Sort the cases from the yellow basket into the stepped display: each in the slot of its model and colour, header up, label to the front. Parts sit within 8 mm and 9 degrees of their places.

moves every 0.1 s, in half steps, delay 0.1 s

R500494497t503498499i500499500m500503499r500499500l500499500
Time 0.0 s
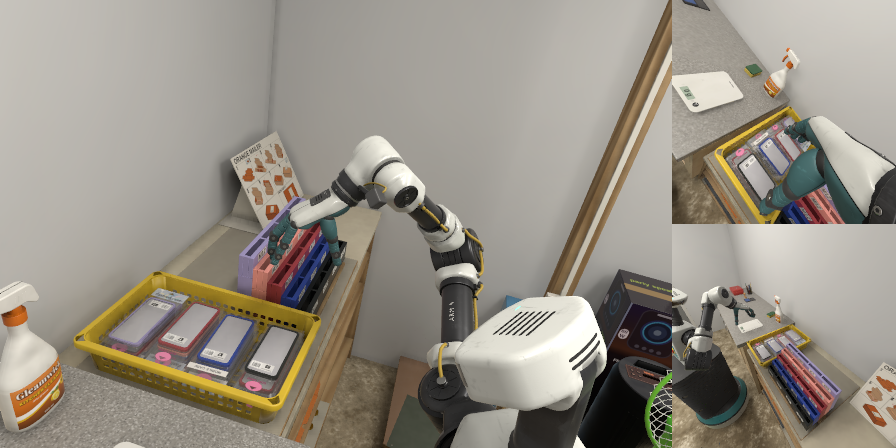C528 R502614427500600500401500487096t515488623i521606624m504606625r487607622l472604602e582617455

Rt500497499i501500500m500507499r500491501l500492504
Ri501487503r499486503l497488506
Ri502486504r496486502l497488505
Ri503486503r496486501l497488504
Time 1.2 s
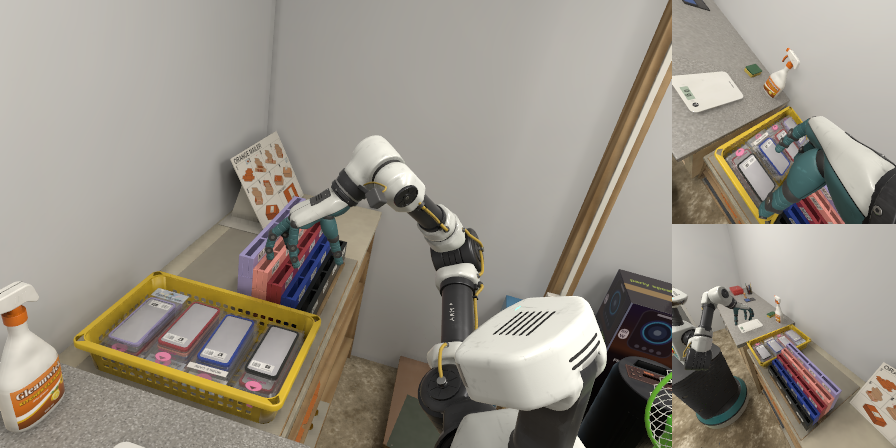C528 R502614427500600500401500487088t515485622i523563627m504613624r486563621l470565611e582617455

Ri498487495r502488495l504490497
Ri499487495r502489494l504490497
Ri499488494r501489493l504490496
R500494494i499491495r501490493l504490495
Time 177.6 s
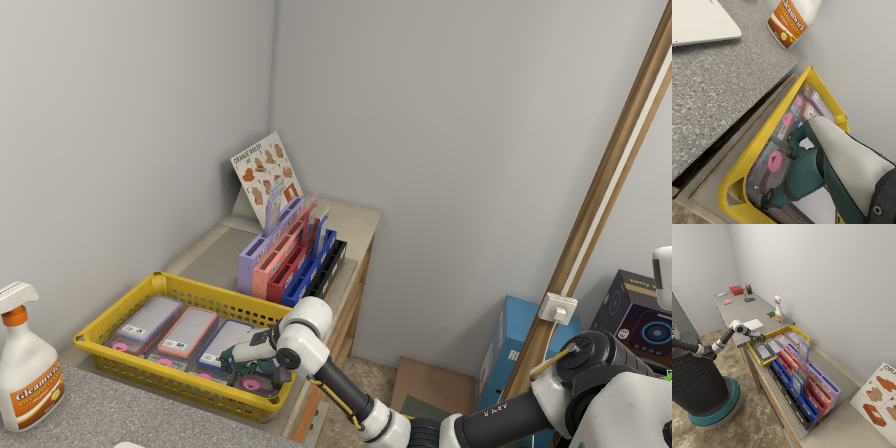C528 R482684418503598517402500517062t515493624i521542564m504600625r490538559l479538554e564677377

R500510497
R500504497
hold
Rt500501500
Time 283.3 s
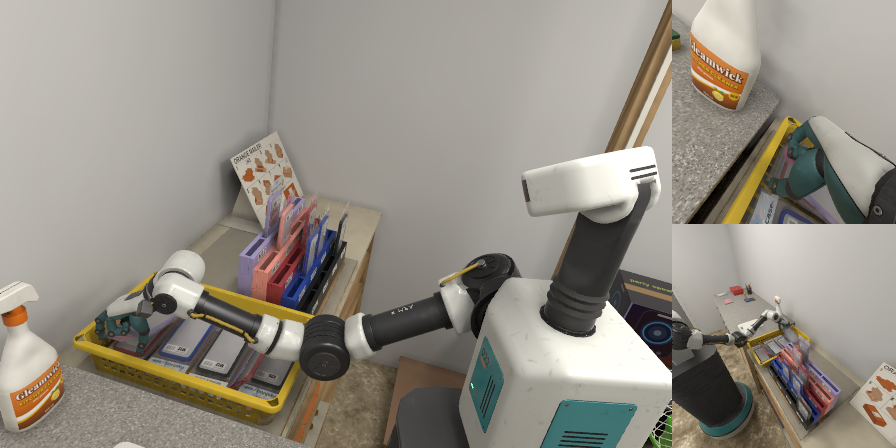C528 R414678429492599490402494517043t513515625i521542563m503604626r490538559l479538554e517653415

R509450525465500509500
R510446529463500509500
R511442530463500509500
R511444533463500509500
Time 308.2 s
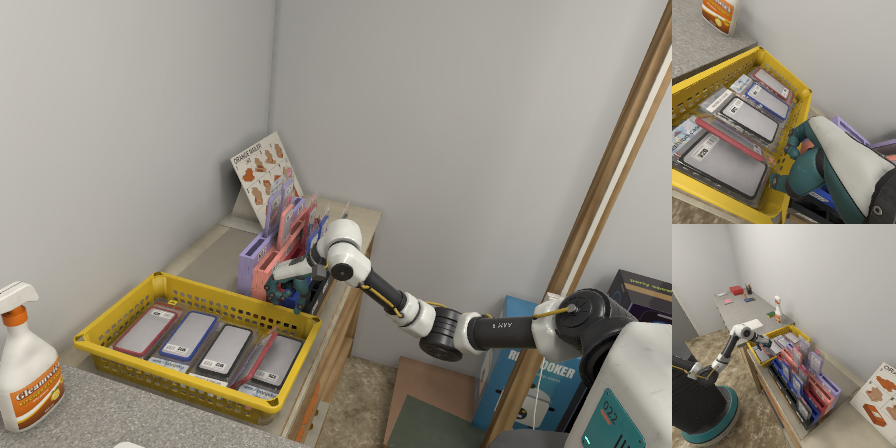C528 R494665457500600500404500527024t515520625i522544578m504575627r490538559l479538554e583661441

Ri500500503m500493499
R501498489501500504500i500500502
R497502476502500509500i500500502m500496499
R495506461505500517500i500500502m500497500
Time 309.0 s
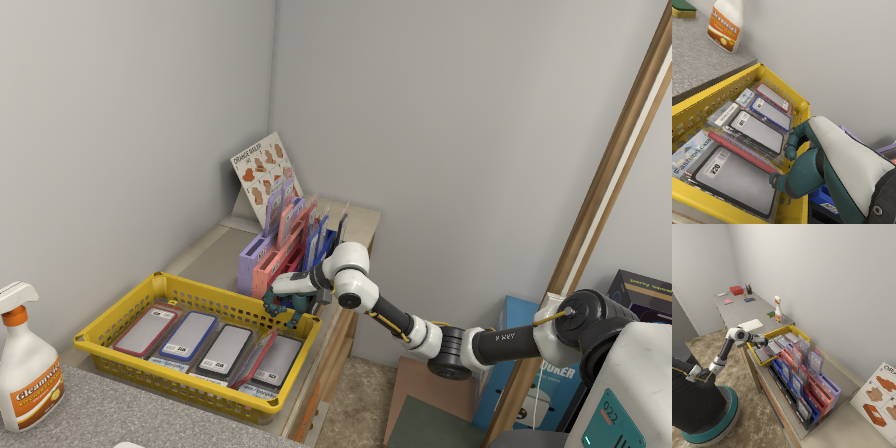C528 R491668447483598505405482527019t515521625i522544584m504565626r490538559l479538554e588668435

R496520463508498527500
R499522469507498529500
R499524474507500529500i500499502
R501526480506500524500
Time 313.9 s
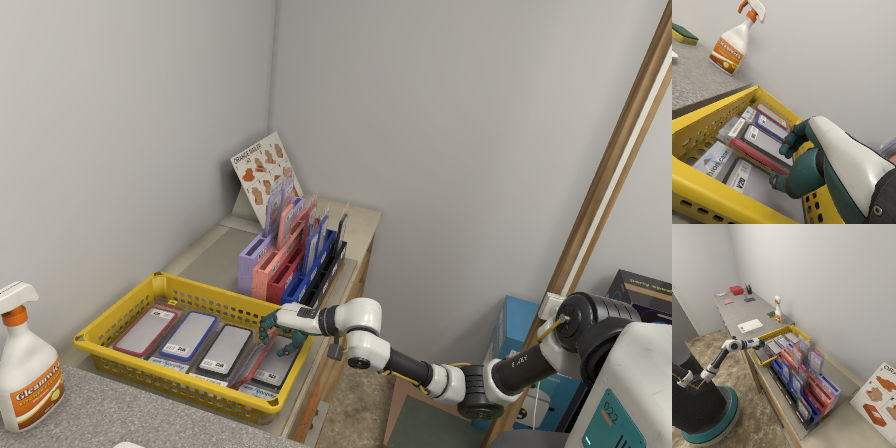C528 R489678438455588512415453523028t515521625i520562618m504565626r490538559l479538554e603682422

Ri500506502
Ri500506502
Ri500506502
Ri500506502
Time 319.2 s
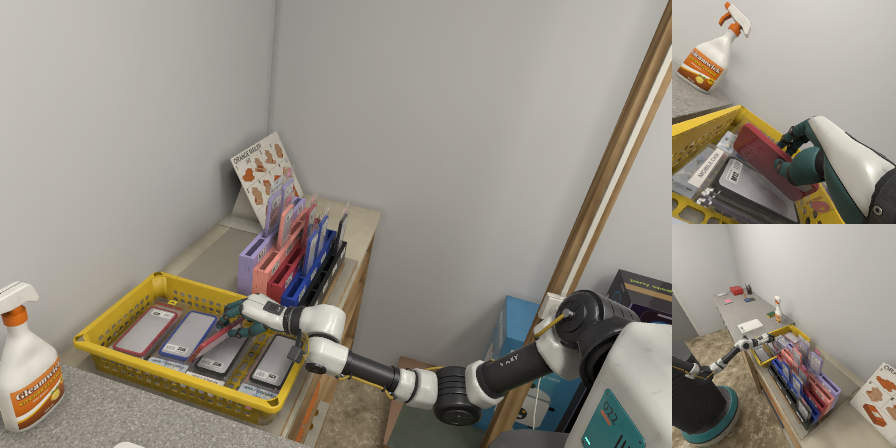C528 R466675443435574518428433520011t517541624i523572628m505561627r490538559l479538554e589679416

hold
R501496499501494499500
R500496500503488500500
R499496501503484500500
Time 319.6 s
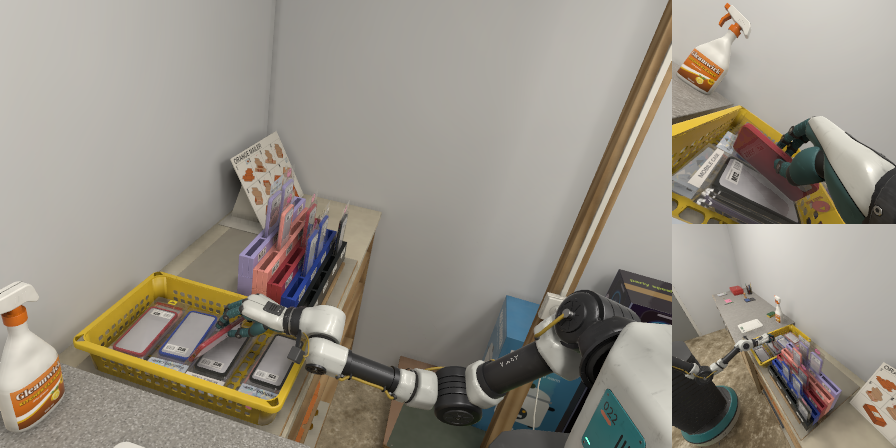C528 R465675443435574517428433518011t517541624i523572628m505561627r490538559l479538554e589679416

R499498501503480500500
R497496500506478500500
R499498501506480500500
R499500501503484500500
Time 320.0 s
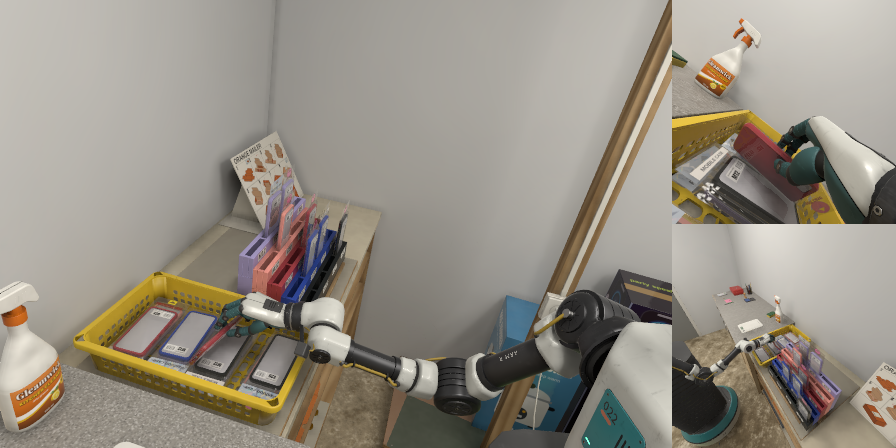C528 R465676444433574510426433507011t517541624i523572628m505561627r490538559l479538554e590677421

R500502500500488500500
R506508497500494500500
R512512495
R517514492
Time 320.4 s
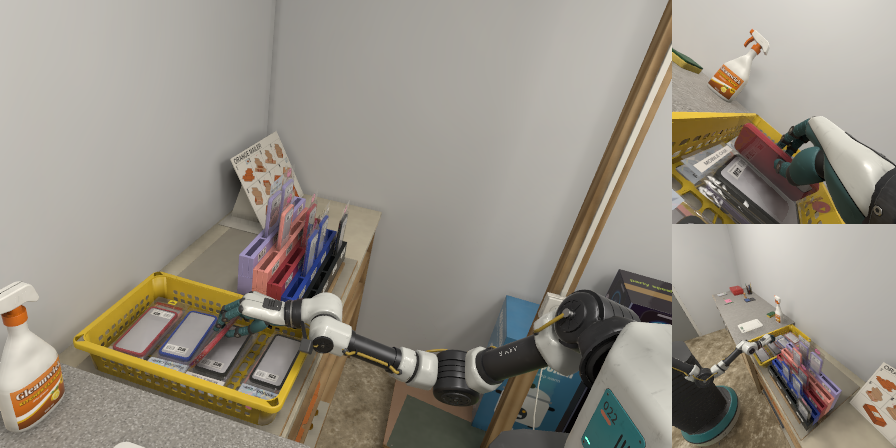C528 R464677444433574505426432500011t517541624i523572628m505561626r490538559l479538554e590676425

R520514493
R519514494
R517512495
R510506496
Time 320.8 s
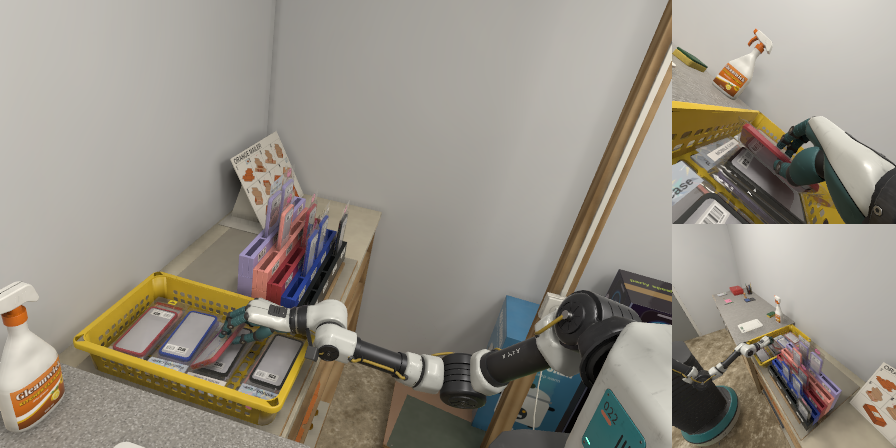C528 R468680443433574506426432500012t516539624i523572628m505561626r490538559l479538554e594678425

R506504497
hold
hold
hold
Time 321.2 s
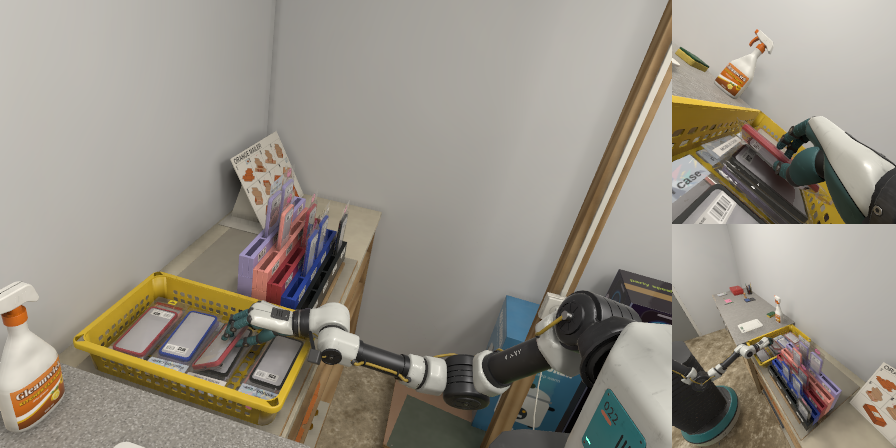C528 R469681443432573506426432500013t516538624i523572628m505561626r490538559l479538554e596678425

Rt498499500i499497500m500503500
hold
Rt497500499m501506502
Rt497500499i500497500m502506502
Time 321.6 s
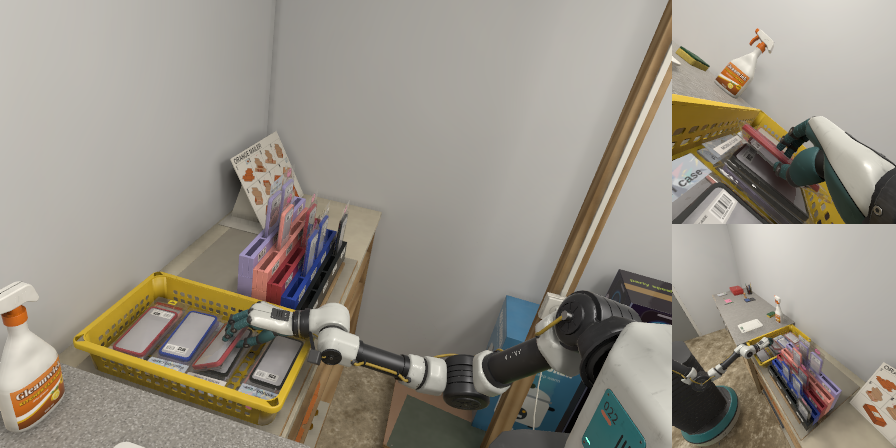C528 R469682443433574505426433500014t515537625i522569628m505563626r490538559l479538554e596678425

Rt498501499i500497500m502506502
Rt501501500i500496500m500507502
Rt503501501i500496500m499507502
Rt505504500i499495499m499507501
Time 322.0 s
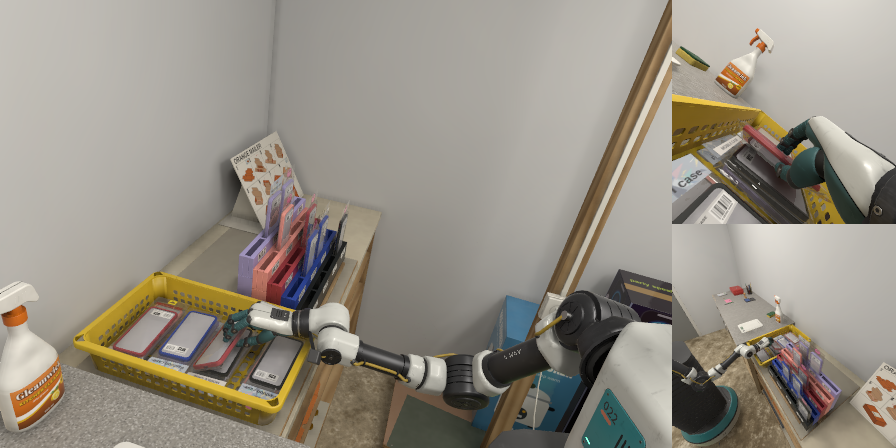C528 R469682443433574505426433500017t513537624i522567628m506571629r490538559l479538554e596678425

Rt506506499i499494499m500506501
Rt505507498m500506501
Rm500506500
Rt500504499m500505500
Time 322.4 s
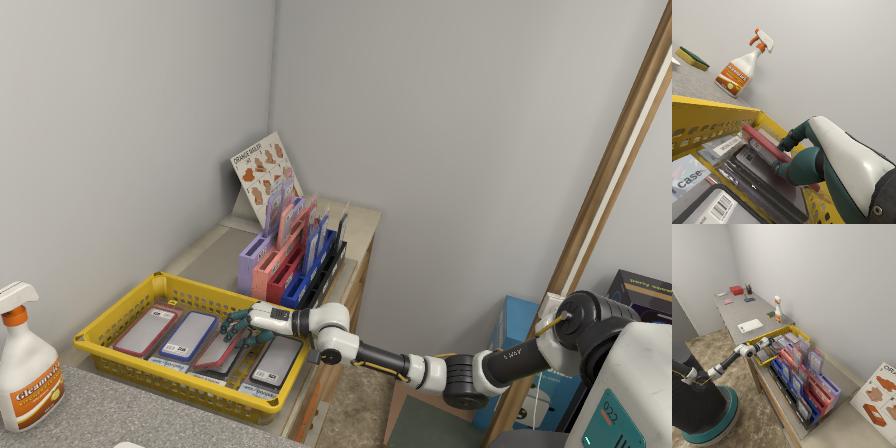C528 R469682443433574505426433500019t518538625i522565628m506579630r490538559l479538554e595678425

Rt497503499m500505500
R504500496500502497500
R509506495500504494500
R512512495499506493500
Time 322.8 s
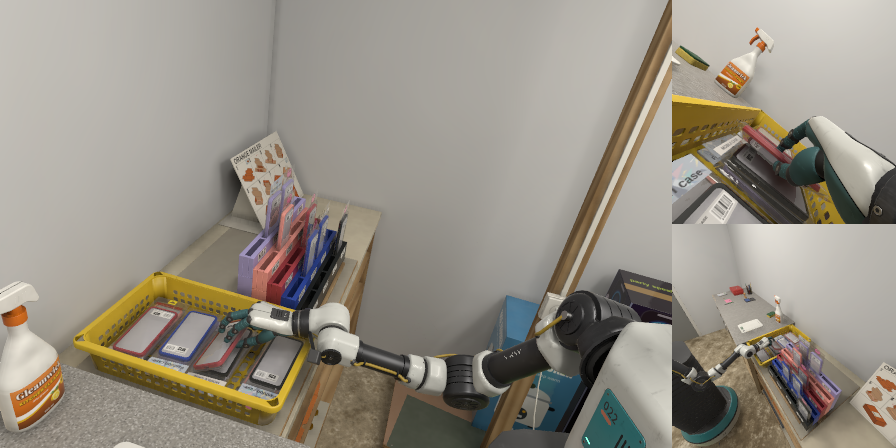C528 R469682443434575506425433501022t516538625i521565628m506585630r490538559l479538554e596678424

R513512496498508491500
R512512495496510490500t499501499m500504499
R512512495498510489500t498502499
R509510495498510489500m500505499
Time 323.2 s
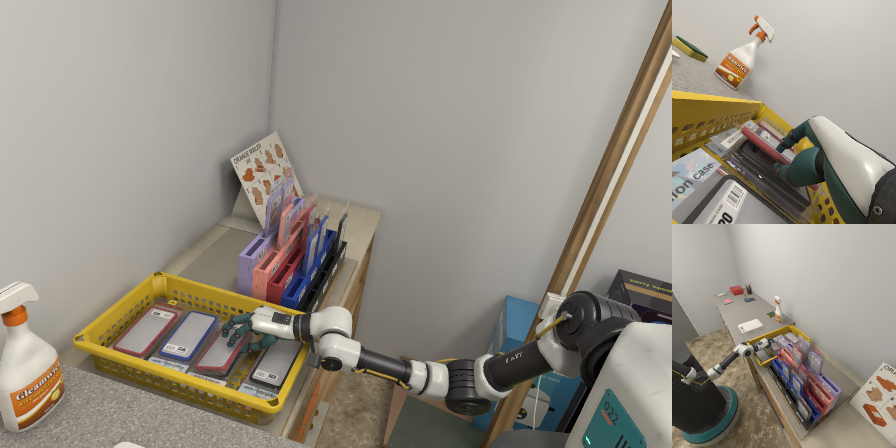C528 R471685442438578508422438506027t515534625i522566628m506587630r490538559l479538554e596680422

R507506496499508490500t498507498m500505499
R507504496498508491500t499510498m500506500
R507504496498508491500t499512497m500506499
R507502496498508491500
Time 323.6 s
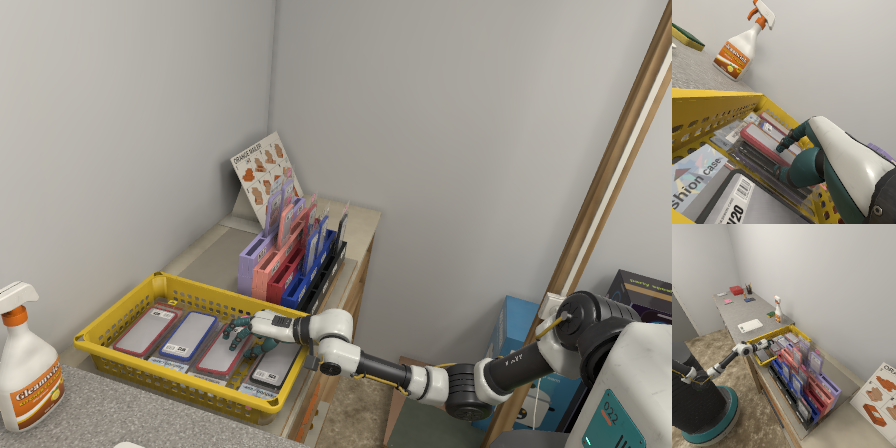C528 R473687442444582510419443512032t513533625i522567628m506593629r490538559l479538554e596680420

R507500496498508491500
R507502496498508491500
R510500496499508490500
R512498495499506490500
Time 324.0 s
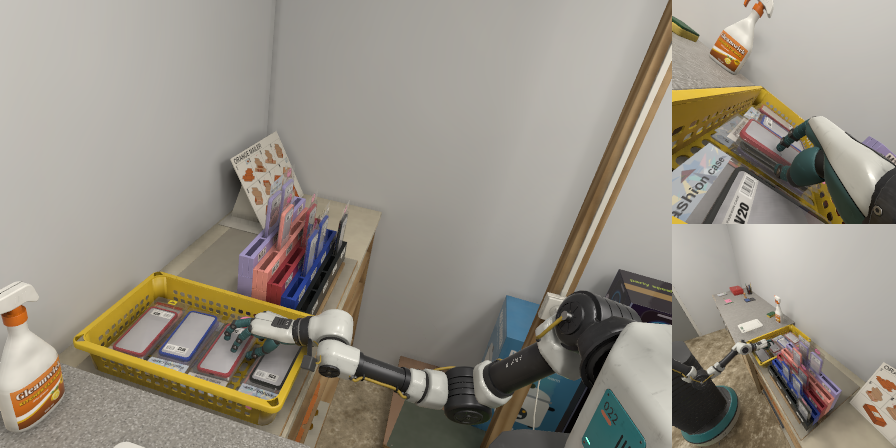C528 R474688441449585512417448518033t512535625i522569628m506596628r490538559l479538554e595681418

R513496494496506490500
R513490494498506491500
R513474496
R507456499500502497500t505497500m500506499
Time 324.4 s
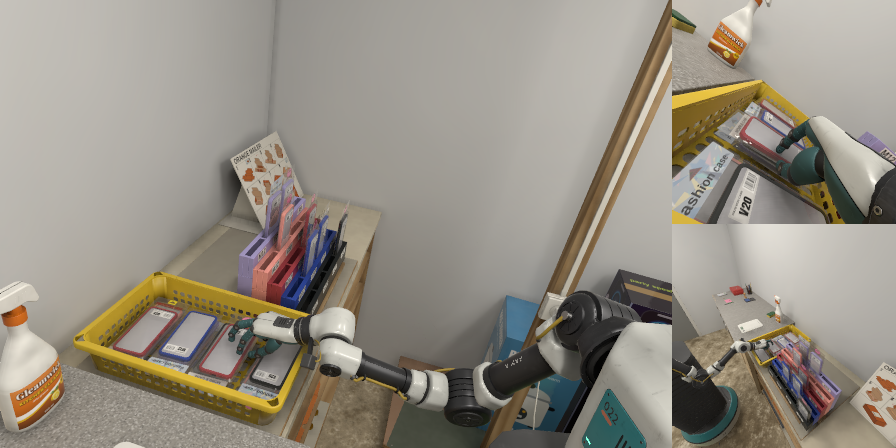C528 R477687441455588512415453522022t513542623i521563628m506596628r490538559l479538554e595681417

R494436505499500496500t503496501
R485436516496500490500t502496501m499505499
R486458518498500489500m499504499
Rm498504499
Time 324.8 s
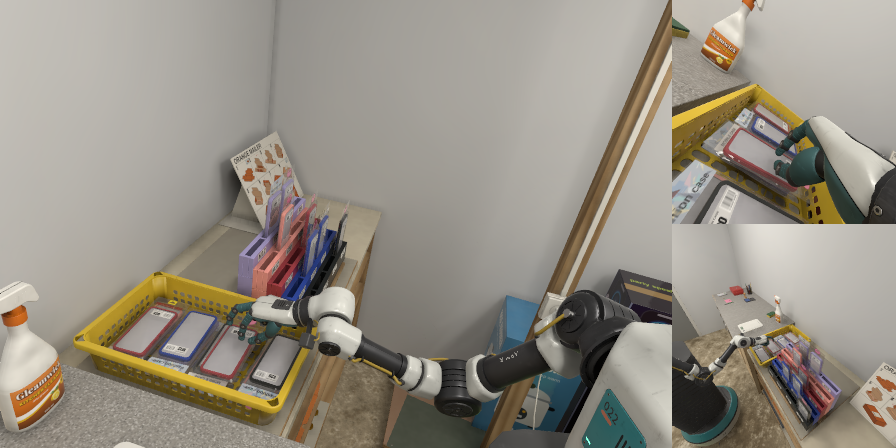C528 R476677443459591511413458524027t516539624i521561627m506602627r490538559l479538554e590678420

Rm499504499
Rm499502499
R500492503500500497500
R493482517496500490500t499500500
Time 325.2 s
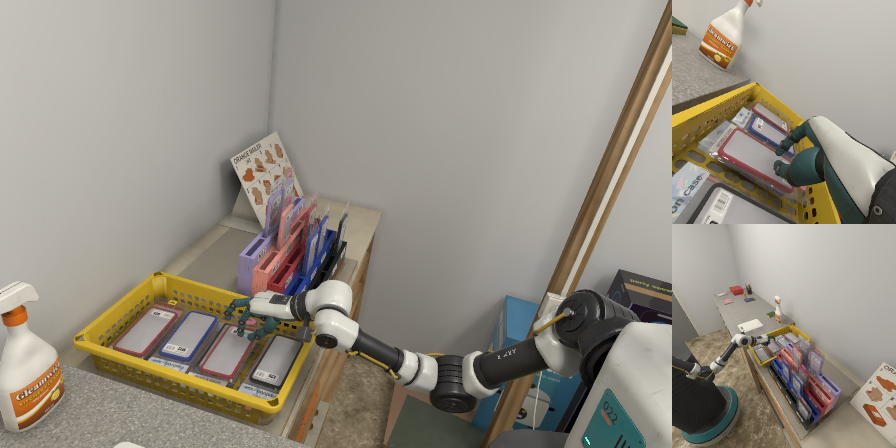C528 R475677444461591511412459524029t516539624i521561627m504606626r490538559l479538554e587676421

R487470533493500480500
R479460548492502470500
R476460554491500465500
R476458557491500465500
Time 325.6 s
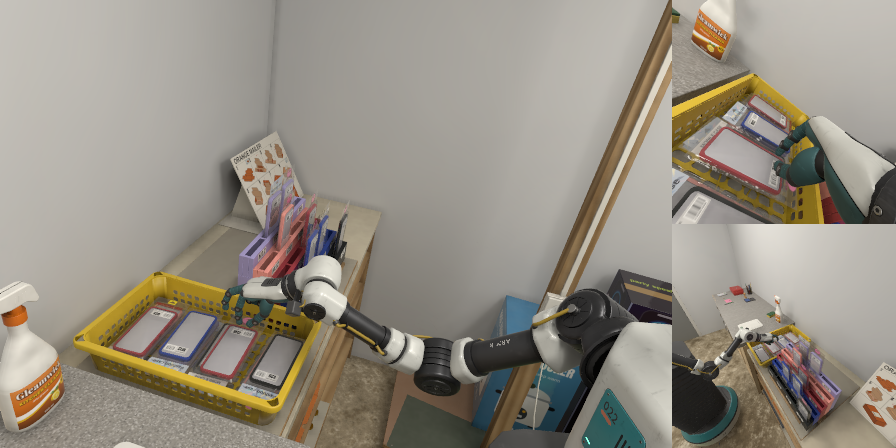C528 R473672451476597507407475526029t515539624i521561627m504606625r490538559l479538554e578669425

R480464550493500468500
R484468542494500473500
R487476528495500480500
R495484512
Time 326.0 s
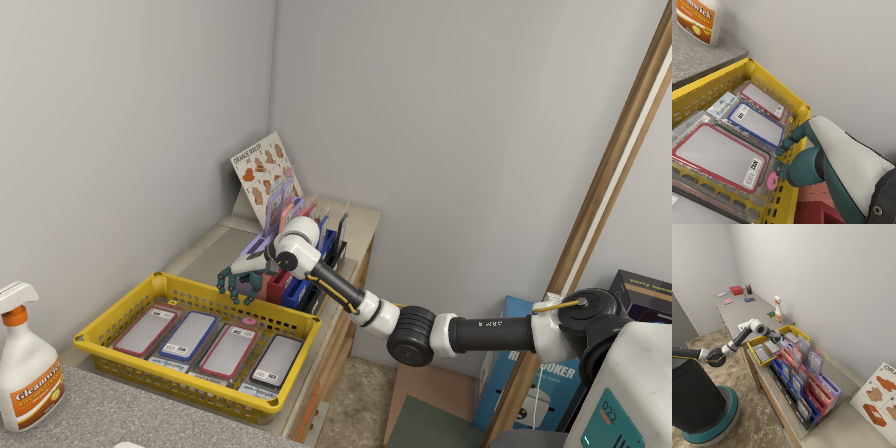C528 R469666461497600500403497526029t515539624i521561627m504606625r490538559l479538554e562652427

R501490504500500497500
hold
R501496499
hold
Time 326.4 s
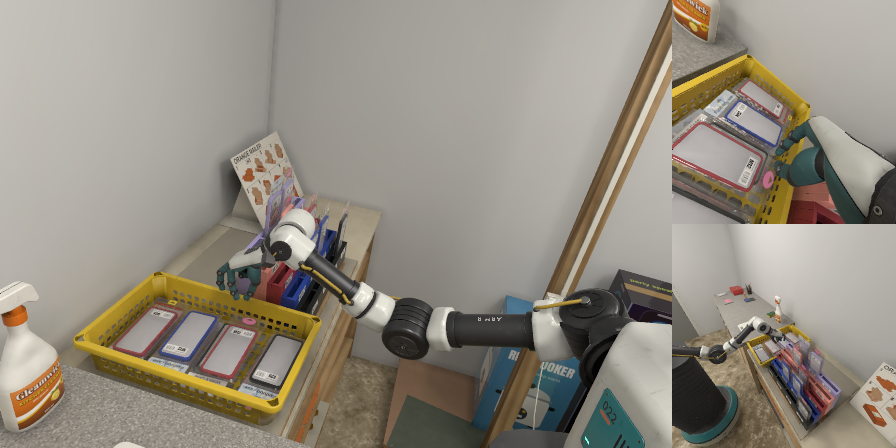C528 R469665463500600500403500526029t515539624i521561627m504606625r490538559l479538554e559648427

hold
Rt500495500i500503500m500505499
Rt503495500i500493498m500506499
Rt503491501i500493498
Rt502489501i501493498m500503499
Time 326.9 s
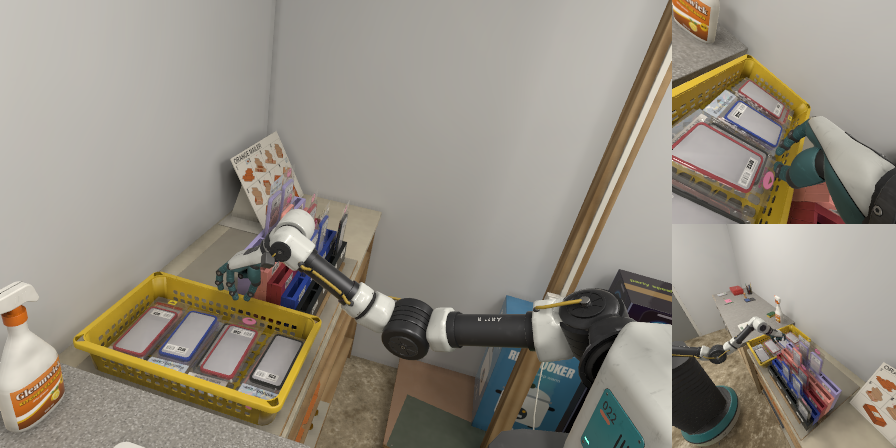C528 R468665462500600500403500526034t515536624i521561627m504610625r490538559l479538554e559648426

Rt500489501i500494498m500502500
Rt499489501i500494498
Rt499489500i499494497
Rt499490500i499494497
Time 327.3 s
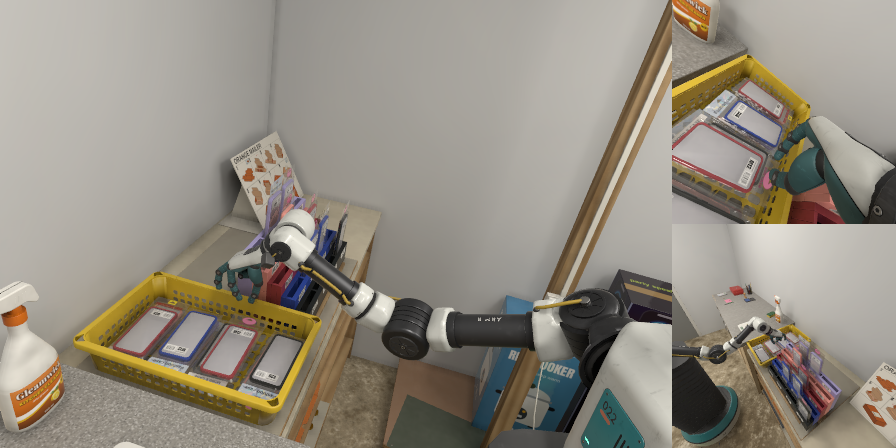C528 R468665462500600500403500526043t517524625i522551624m504613624r490538559l479538554e559648426

Rt499490500i499495498
Rt499491499i499495497
hold
Ri500498499
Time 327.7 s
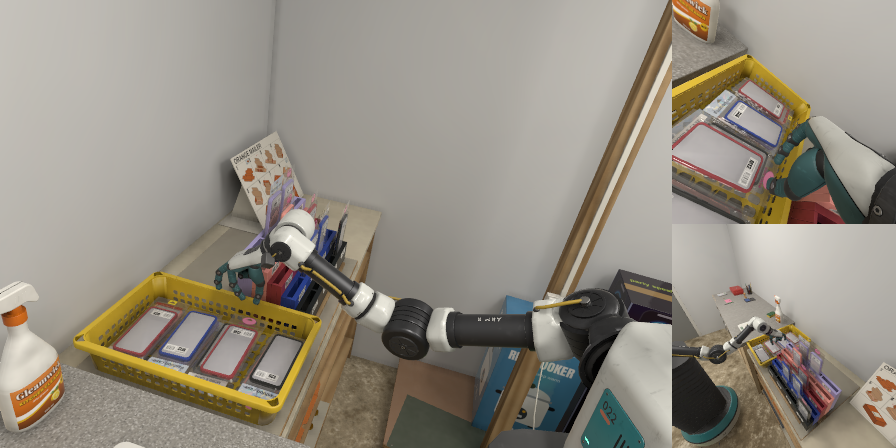C528 R468665462500600500403500526052t516512625i520544621m504613625r490538559l479538554e559648426

Ri500498499
Ri500501500
Ri500500499
Ri500499499
Ri500498498
Ri500498498
Ri500498498
Ri500498498
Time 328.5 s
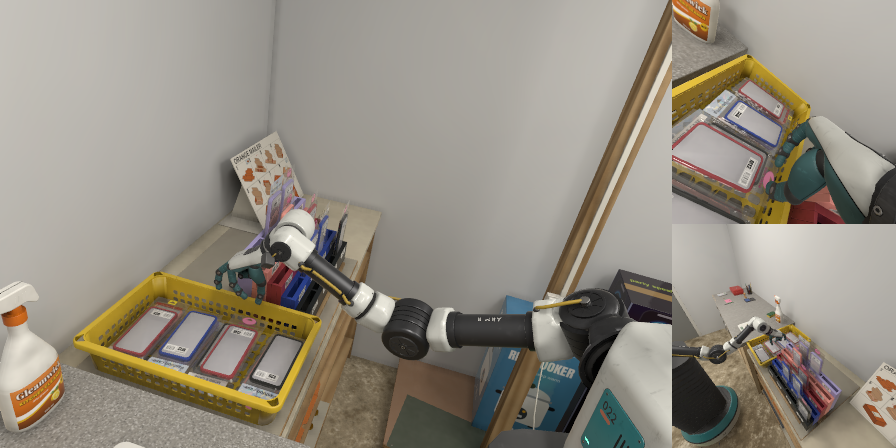C528 R468665462500600500403500526053t515508624i520540617m504613625r490538559l479538554e559648426

Ri500498498
hold
Ri499498498
Ri500498498
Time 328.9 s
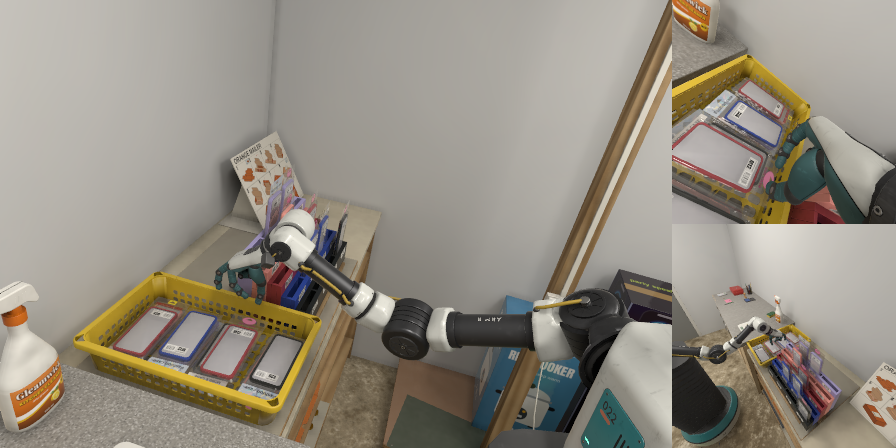C528 R468665462500600500403500526052t515508624i520538615m504613625r490538559l479538554e559648426

hold
Ri500499498
R504496496i500498497
R507496483500496500500i500498497
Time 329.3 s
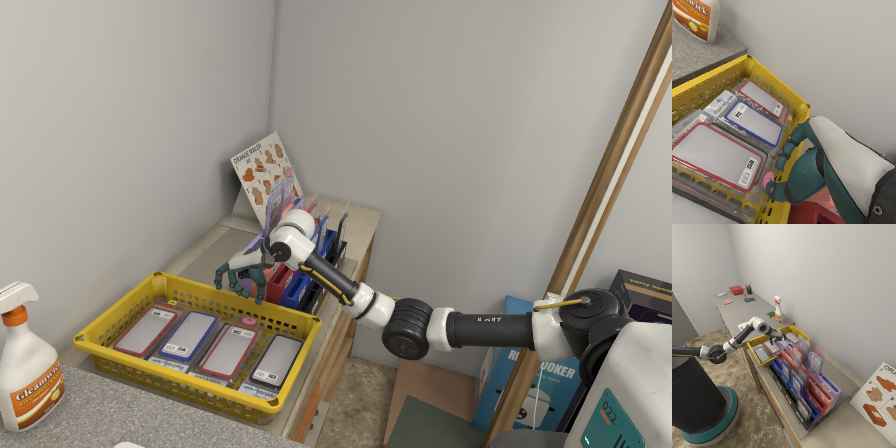C528 R468665462500600500403500526051t515508624i520536612m504613625r490538559l479538554e559648426

R512496468500490500500i500498496
R517496453500484500500
R520496444500480500500i499498496
R520496439500478500500i499498496
